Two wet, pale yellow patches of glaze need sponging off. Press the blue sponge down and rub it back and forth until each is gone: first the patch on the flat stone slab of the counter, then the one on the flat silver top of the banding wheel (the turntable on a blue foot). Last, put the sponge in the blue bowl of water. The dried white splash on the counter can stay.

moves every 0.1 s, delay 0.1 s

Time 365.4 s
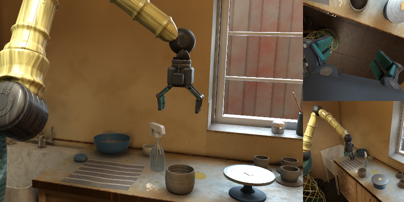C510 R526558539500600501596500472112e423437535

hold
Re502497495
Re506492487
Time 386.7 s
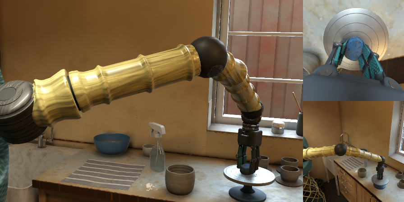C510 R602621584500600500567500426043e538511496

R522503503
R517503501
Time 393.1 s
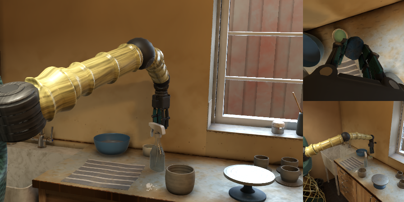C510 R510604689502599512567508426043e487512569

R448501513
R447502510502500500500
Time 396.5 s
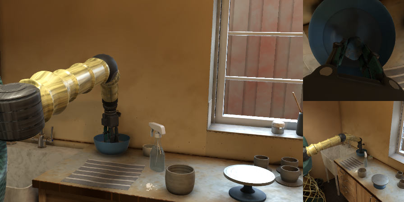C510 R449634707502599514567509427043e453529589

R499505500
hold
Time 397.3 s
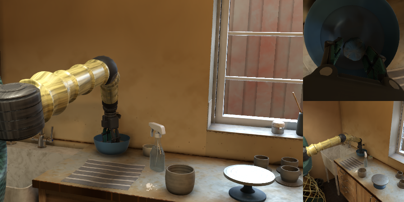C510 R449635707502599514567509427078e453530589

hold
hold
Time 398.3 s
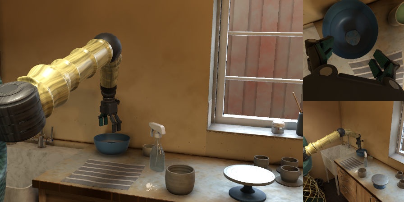C510 R448610698502599515567510427112e459504580

R498470483e507470485
R499481489
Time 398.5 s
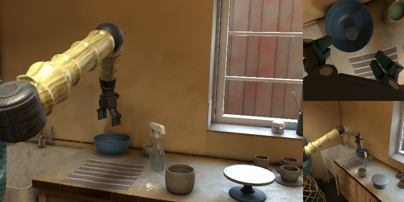C510 R448604695502599515567510427112e460500579

R499491494
hold
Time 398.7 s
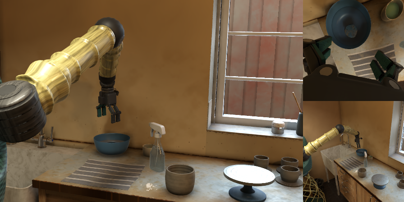C510 R447600692502599514567509427112e461494576

R499500499500500500500
hold
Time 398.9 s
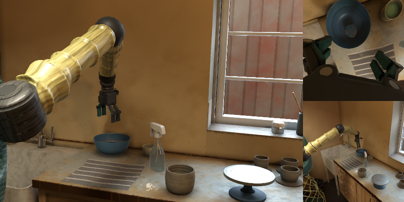C510 R447601692502599514567509427112e461494576

hold
R500500500
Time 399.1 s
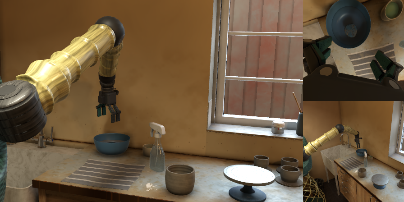C510 R447600692502599515567509427112e461494576

hold
R499501501
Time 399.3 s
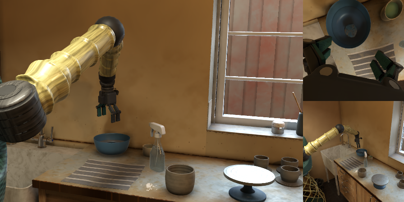C510 R447601692502599514567509427112e461494576

hold
hold
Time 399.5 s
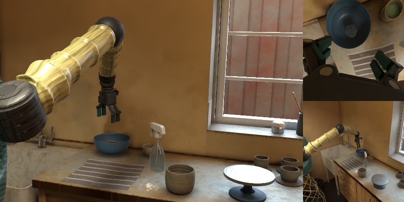C510 R447601693502599514567509427112e461494576

R500500500
hold
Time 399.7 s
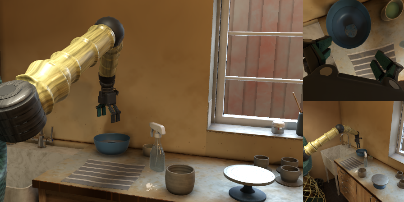C510 R447601693502599514567509427112e460494576

hold
hold
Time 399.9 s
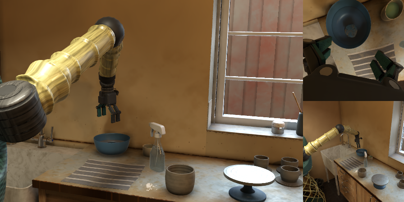C510 R447601693502599514567509427112e460494576

hold
hold
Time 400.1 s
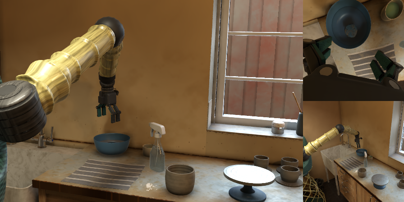C510 R447601693502599514567509427112e460494576

hold
hold
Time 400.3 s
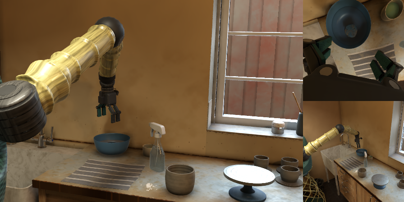C510 R447601693502599514567509427112e460494576

hold
hold
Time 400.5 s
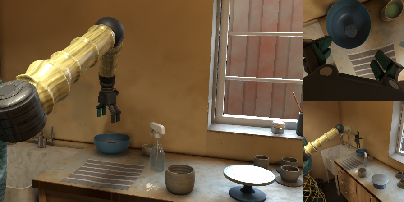C510 R447601693502599514567509427112e460494576

hold
hold
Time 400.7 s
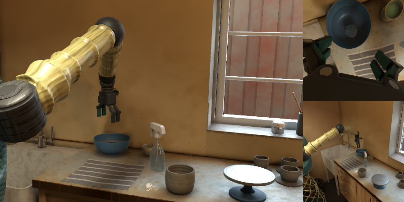C510 R447601693502599514567509427112e460494576

hold
hold
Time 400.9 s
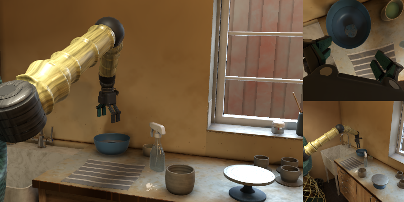C510 R447601693502599514567509427112e460494576

done
